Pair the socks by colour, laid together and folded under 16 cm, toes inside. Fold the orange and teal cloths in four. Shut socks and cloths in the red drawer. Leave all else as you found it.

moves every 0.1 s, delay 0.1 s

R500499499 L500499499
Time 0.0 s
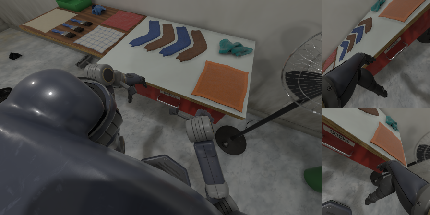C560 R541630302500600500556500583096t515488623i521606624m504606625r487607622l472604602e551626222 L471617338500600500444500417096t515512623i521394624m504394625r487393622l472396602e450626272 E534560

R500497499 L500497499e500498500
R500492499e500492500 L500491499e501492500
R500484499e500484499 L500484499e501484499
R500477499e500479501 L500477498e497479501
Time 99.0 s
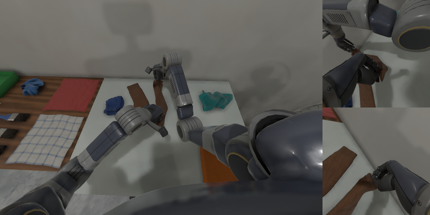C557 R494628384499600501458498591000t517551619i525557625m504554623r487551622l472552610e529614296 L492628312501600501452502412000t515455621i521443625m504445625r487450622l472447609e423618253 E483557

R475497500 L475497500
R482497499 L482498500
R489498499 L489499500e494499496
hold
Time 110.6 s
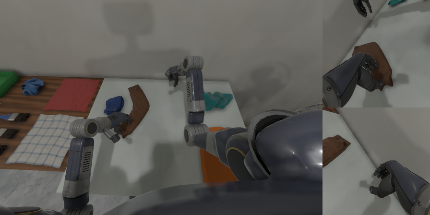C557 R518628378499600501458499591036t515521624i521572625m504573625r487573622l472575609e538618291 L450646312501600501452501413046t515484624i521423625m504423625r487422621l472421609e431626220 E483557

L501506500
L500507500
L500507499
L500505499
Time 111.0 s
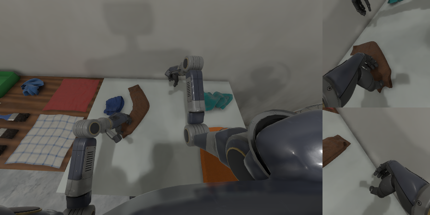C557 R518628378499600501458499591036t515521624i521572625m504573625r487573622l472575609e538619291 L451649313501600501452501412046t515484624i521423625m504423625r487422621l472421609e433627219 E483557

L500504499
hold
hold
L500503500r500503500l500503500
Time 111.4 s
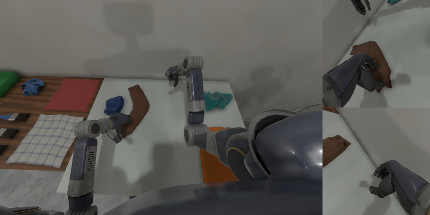C557 R518628378499600501458498591036t515521624i521572625m504573625r487573622l472575609e538619291 L451650313501600502452502412045t515484624i521423625m504423625r487422621l472421609e435627219 E483557

L501503500t500493499i500503500m500501500r500506500l500505500
L501503501t501486499i500506500m500503500
L501503502t501482497i500508499m500504499l500503500
L501503501t501485497i500508499m500505499r500503500l500503500
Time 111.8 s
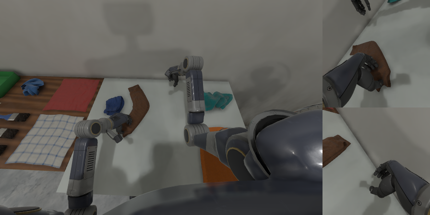C557 R518628378499600501458499591036t515521624i521572625m504573625r487573622l472575609e538619291 L451650313501600502452502412038t515478624i521426625m504425625r487427621l472425609e434627220 E483557

L501503501t501490498i500508499m500505500r500504500l500505500
L501502501t500494499i500507499m500504500r500505500l500505500
L501502500t500495499i500506499m500504500r500504500l500504500
L501502500t500495499i500505499m500504500r500504500l501504500
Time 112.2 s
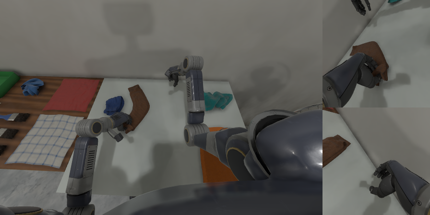C557 R518628378499600501458499591036t515521624i521572625m504573625r487573622l472575609e538618291 L452650314501600502452502413015t516463621i521434624m504432624r487432621l472430609e432626220 E483557

L501502501i500505499r500504500l501504500
L501502501t500496500i500504500m500503501
L501502501t500496499i500504500r500503500l500503500
L501502501t501495499i500504500m500502501r500503500l500503500
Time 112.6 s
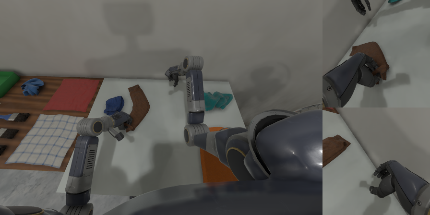C557 R518628378499600501458499591036t515521624i521572625m504573625r487573622l472575609e538619291 L452650315501600502452502412008t516460621i521439623m504437623r487437622l473435609e431626221 E483557

L501502501t501494498i500505499m500502500r500503500l500503500
L501502501m500502500r500503500l500503500
L501502502t501493498m500502500
L502502502i499504499r500502500
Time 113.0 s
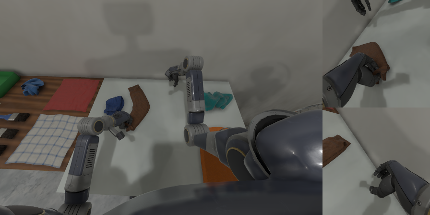C557 R518628378499600501458499591036t515521624i521572625m504573625r487573622l472575609e538619291 L453650316501600502452502413005t516460622i521441623m504440624r487440622l473438609e429626222 E483557

L502502501t501492497i499505499l500501500
L501502501m500501500
Li500505499m500502500r500501500l500501500
L501502500
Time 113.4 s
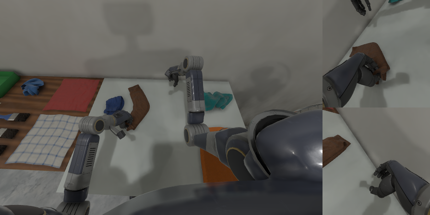C557 R518628378499600501458499591036t515521624i521572625m504573625r487573622l472575609e538619291 L453650317501600501452502413005t516460622i520441624m504441624r487442622l473440609e427625223 E483557

Lt501491497i500505499r500501500
Ll500501500
Lt501490497i500505499m500502500r500501500
Ll500501500
Li500506499r500501500l500501500
Lt501489496i500506498m500503499r500501500l500501500
Lr500501500l500501500
Li500506498r500501500
L500501499
L500499499
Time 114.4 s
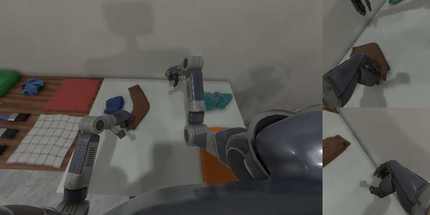C557 R518628378499600501458499591036t515521624i521572625m504573625r487573622l472575609e538619291 L453650317501600502452502412004t516461622i521442624m504442624r487444622l472443609e427625223 E483557

L500497500
L500494500i499507498
L501491499
L501490499r500501500
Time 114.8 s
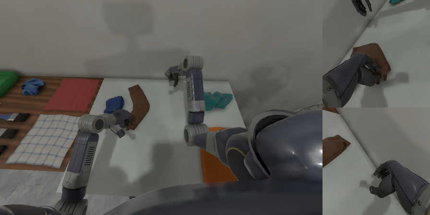C557 R518628378499600501458499591036t515521624i521572625m504573625r487573622l472575609e538618291 L453648317501600501452501412004t516460622i521441625m504442624r487445622l472443609e426625224 E483557

L501490501500499500500t501489496l500501500
L502489503500498500500
L503487505500497500500
L503486507500496501500m500503499
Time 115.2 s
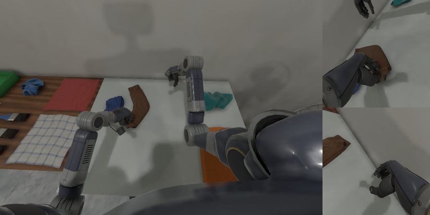C557 R518628378499600501458499591036t515521624i521572625m504573625r487573622l472575609e538619291 L454643319501600501453501412004t516460622i521441625m504442624r487445622l472444609e422624227 E483557

L504486508500495501500
L505487507500495500500
L503491505t501489496i500508497
L502494503500498500500
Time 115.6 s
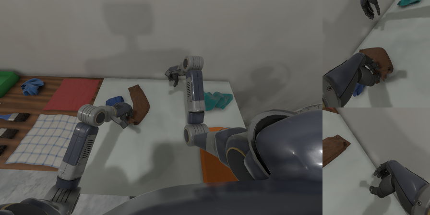C557 R518628378499600501458499591036t515521624i521572625m504573625r487573622l472575609e538619291 L456638322500600501459501409004t516460622i521441625m504442624r487445622l472444609e418621234 E483557

L501497501
hold
hold
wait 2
L501498502500499500500
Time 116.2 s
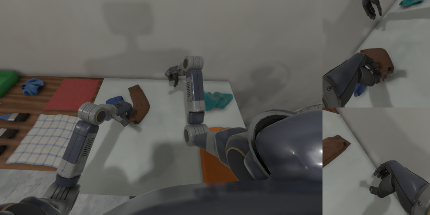C557 R518628378499600501458499591036t515521624i521572625m504573625r487573622l472575609e538619291 L456637323500600501461501408004t516460622i521442625m504442625r487445622l472444609e417621236 E483557

L502496505500497500500
L503494509500496500500
L504493512500495500500
L505492515500493500500
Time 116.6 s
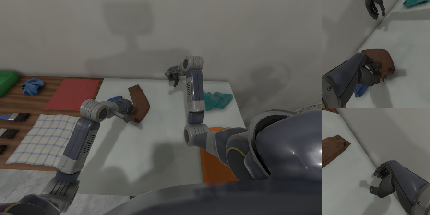C557 R518628378499600501458499591036t515521624i521572625m504573625r487573622l472575609e538619291 L457635326500600500465500406004t515460622i521442625m504442625r487445622l472444609e416620239 E483557

L505492517500492500500
L506493517500493500500
L506495517500493500500
L505498516501493500500
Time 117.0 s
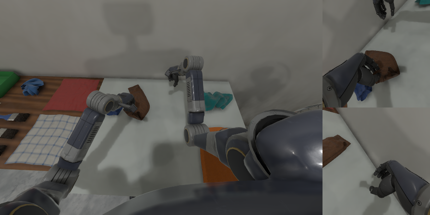C557 R518628378499600501458499591036t515521624i521572625m504573625r487573622l472575609e538619291 L459632334500600500475500403004t515460622i521442625m504442625r487445622l472444609e414616249 E483557

L505500515501493500500
L505502515500493500500m500504499
L505504516500493500500
L504505516501494500500
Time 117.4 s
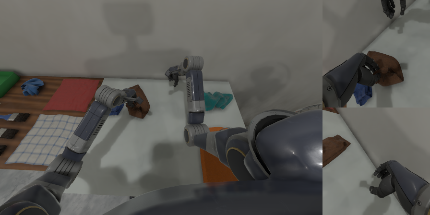C557 R518628378499600501458499591036t515521624i521572625m504573625r487573622l472575609e538619291 L461633341500600500486500401003t515460622i522442625m504442625r487445622l472444609e416613256 E483557

L504505516501494500500t502488496e502494514
L504505514500494500500r500501500
L504507513500494500500
L503508513501495500500i499508497l500501500
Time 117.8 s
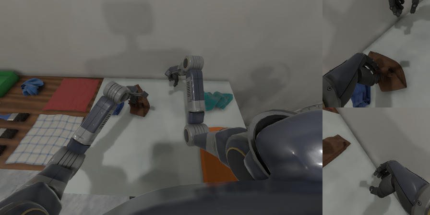C557 R518628378499600501458499591036t515521624i521572625m504573625r487573622l472575609e538618291 L463635348500600500495500400003t515460623i522442625m504442625r487446622l472444609e417611262 E483557

L503509512501496500500
L502511512500496500500
L502513512500496500500
L502513511500497500500
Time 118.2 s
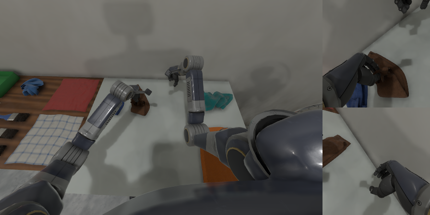C557 R518628378499600501458499591036t515521624i521572625m504573625r487573622l472575609e538618291 L464640354500600500501500400003t514460623i521442625m504442625r487446622l472445609e420610265 E483557

L502512509501498500500
L501509506501498500500
L501506503
L501502501
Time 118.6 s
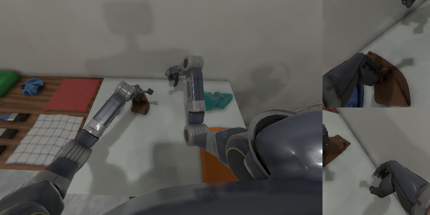C557 R518628378499600501458499591036t515521624i521572625m504573625r487573622l472575609e538618290 L465645358500600500505500400003t514460623i521442625m504442625r487446622l472445609e422609267 E483557

L500500500
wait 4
L500500499
L500501499
L501502500
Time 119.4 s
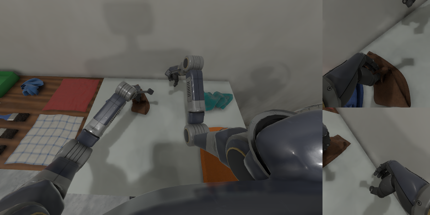C557 R518628378499600501458499591036t515521624i521572625m504573625r487573622l472575609e538618291 L465645358500600500505500400003t514460623i521442625m504442625r487446622l472445609e422609267 E483557

L501503500
L500503500
Lt502493498i499506499m501503499r500498500l500498500
Lt501501501i500501500m500499500r500495500l500494500
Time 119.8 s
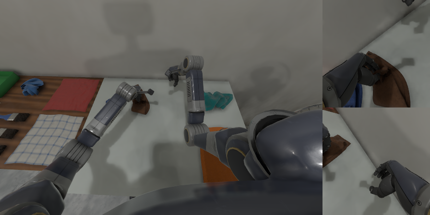C557 R518628378499600501458499591036t515521624i521572625m504573625r487573622l472575609e538618291 L465646359500600500505500400003t514460623i521442625m504442625r487446622l472445609e423609267 E483557

Lt501507501i500498500m500497500r500493500l500493500
Lt501507501i500497500r500494500l500494500
Lt500507501i500497500m500498500
Lt500508501i500496500m500497500r500496500l500496500
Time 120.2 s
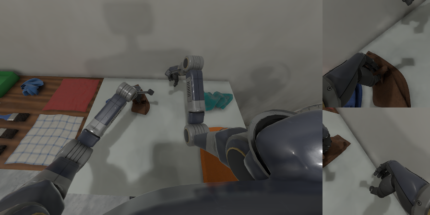C557 R518628378499600501458499591036t515521624i521572625m504573625r487573622l472575609e538618291 L465647359500600500505500400011t515465624i521440625m504439625r487439622l472438609e423609267 E483557

Lt500507501
Lt500506500i500499500
hold
Lt500505500i500498500m500497500r500497500l500497500
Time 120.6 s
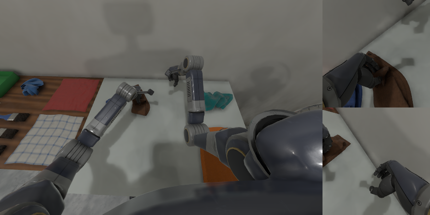C557 R518628378499600501458499591036t515521624i521572625m504573625r487573622l472575609e538618291 L465647359500600500505500400021t515472624i521436625m504436625r487436622l472434609e423609267 E483557

hold
Lt501505500i500495500m500496500r500496500l501495500
hold
Lt500506500i500495500m500496500r500496500l500496500
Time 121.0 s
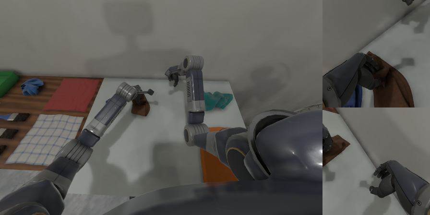C557 R518628378499600501458499591036t515521624i521572625m504573625r487573622l472575609e538618291 L465647359500600500505500400028t515476624i521434625m504433625r487432622l472431609e423609267 E483557

Ll500497500
L500499499t500506500i500495500m500495500r500495500l500495500
L500495499t500506500i500495500m500495500r500495500l500495500
L500490500
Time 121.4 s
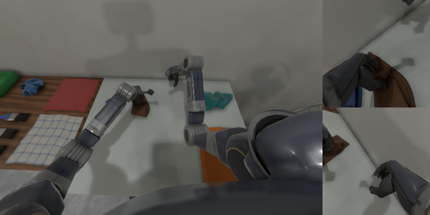C557 R518628378499600501458499591036t515521624i521572625m504573625r487573622l472575609e538618291 L465647359500600500505500400038t515482624i521428625m504429625r487428622l473426609e423609267 E483557

L500485500
L500482500t500498500
L499483501t500496500
L498487502500499500500
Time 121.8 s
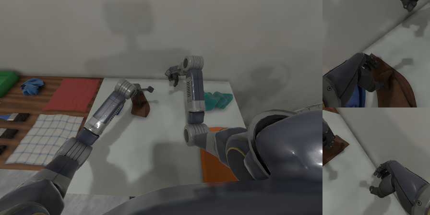C557 R518628378499600501458499591036t515521624i521572625m504573625r487573622l472575609e538618291 L465641359500600500505500400046t515486624i521424625m504425625r487424622l472422609e422608269 E483557

L497493505500498500500
L497498508500497500500e500492509
L495501513500494500500
L493501518500491500500
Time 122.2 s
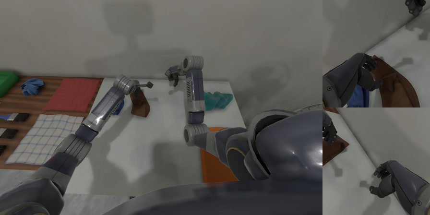C557 R518628378499600501458499591036t515521624i521572625m504573625r487573622l472575609e538618291 L464638361500600500508500400043t515482624i521424625m504425625r487424622l472422609e422605272 E483557

L491501521500490500500
L490502523500489500500
L490502524501488500500
L490502524501488500500
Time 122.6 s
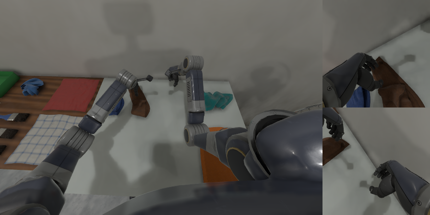C557 R518628378499600501458499591036t515521624i521572625m504573625r487573622l472575609e538618290 L460639371500600499522499402043t515482624i521424625m504425625r487424622l472422609e426601278 E483557

L491501521500489500500
L493501518501490500500
L495500513501493501500
L496500507500495501500
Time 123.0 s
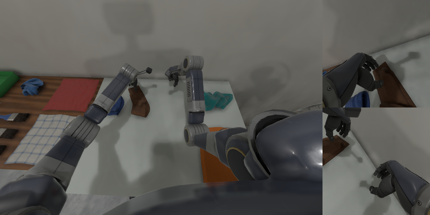C557 R518628378499600501458499591036t515521624i521572625m504573625r487573622l472575609e538618290 L457640380501600500538500408043t515482624i521424625m504425625r487424622l472422609e432595285 E483557

L498499503
hold
hold
hold
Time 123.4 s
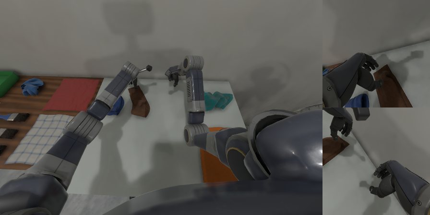C557 R518628378499600501458499591036t515521624i521572625m504573625r487573622l472575609e538618290 L456640383500600500542500409043t515482624i521424625m504425625r487424622l472422609e434592287 E483557

L499501498t500498500i500501500m500501500r500502500l500502500
L499502498t500493499i500504499m500502499
L499504498t500498500i500501500m500501500l500502500
L499505498t500493499i500504500m500503500r500501500
L499506498t500499500i500500501m500500501
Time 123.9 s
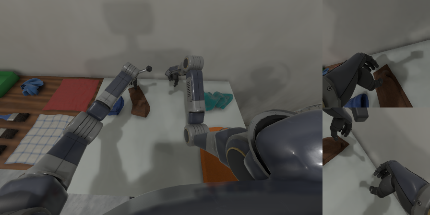C557 R518628378499600501458499591036t515521624i521572625m504573625r487573622l472575609e538618290 L456641383500600500542500409037t515478624i521427625m504426625r487426622l472424609e434593286 E483557

L500507498t500494499i500504499m500502499
L500508498t500504501i500499500m501500500
L500507498m501500500
L499507498m500499501
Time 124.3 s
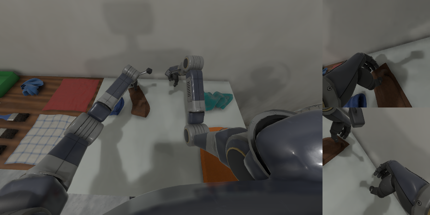C557 R518628378499600501458499591036t515521624i521572625m504573625r487573622l472575609e538618290 L456645382500600500542500409031t515475623i521429625m504428625r487426622l472424609e434594286 E483557

L499507499
L499508499
L500507499
L500506499
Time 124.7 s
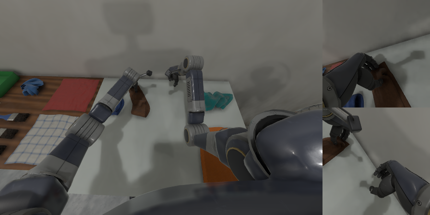C557 R518628378499600501458499591036t515521624i521572625m504573625r487573622l472575609e538618290 L455648382500600500542500409037t515479624i521427625m504427626r487426622l472424609e435595285 E483557

L500504498
L500504498
Lm500500499
Lt501500500
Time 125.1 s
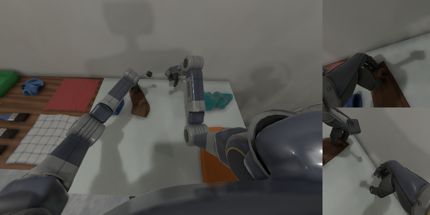C557 R518628378499600501458498591036t515521624i521572625m504573625r487573622l472575609e538618291 L455649383500600500542500409037t514479624i521427625m504427626r487426622l472424609e435595286 E483557

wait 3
L500504497t501499500i500501500r500505500l500505500
Lt501494499i500503499m500501500
L500504496t501496500i500505500m500504500
L501503495m500504501r500503500l500503500
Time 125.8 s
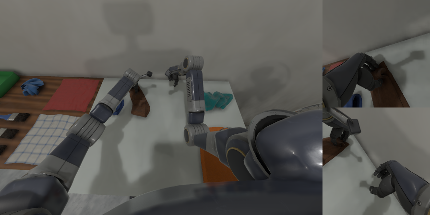C557 R518628378499600501458498591036t515521624i521572625m504573625r487573622l472575609e538618291 L456649383500600500542500409036t514479624i521428625m504427625r487430622l472428609e435595286 E483557

Lt501497501m500504501
L500504496i500504500m500504500r500504500l500504500
L501504495t501497500i500505500m500505500
L501504495t501496500m500505500r500505500l500505500
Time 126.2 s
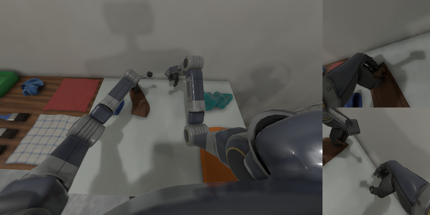C557 R518628378499600501458499591036t515521624i521572625m504573625r487573622l472575609e538618291 L456649382500600500542500409027t514475624i521433625m504432625r487434622l472432609e435595285 E483557

L500504495t501496500i500504500m500505500
L500504495i500505500m500505500r500504500l500504500
L500504495t501497500e497500499
L500504495t501497501i500505500m500505500r500504500l501504500
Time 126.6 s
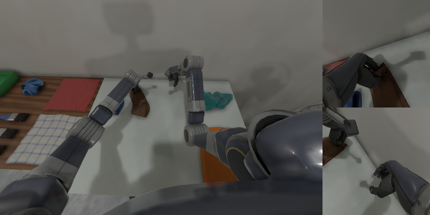C557 R518628378499600501458498591036t515521624i521572625m504573625r487573622l472575609e538618291 L457649381500600500542500409016t514470624i521438625m504439625r487439622l472437609e434596284 E483557

L500504495t501497501
L501504495500500500500t501497501i500506500m500505500r500506500l500506500
Lt501495500i500506500m500506500r500506500l500505500
L500504496t501495500i500507500r500506500l500505500
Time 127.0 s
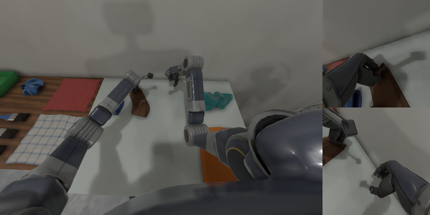C557 R518628378499600501458498591036t515521624i521572625m504573625r487573622l472575609e538618291 L457649380500600500542500409008t514466625i521442626m504443626r487443622l472441609e433597284 E483557

Lt501494500i500509499m500507499r500506499l500506500
L500505496t501498499i500509497m500508498r500506499l500506500
Lt501492498m500505498
Lt502483495i499510497m501506497
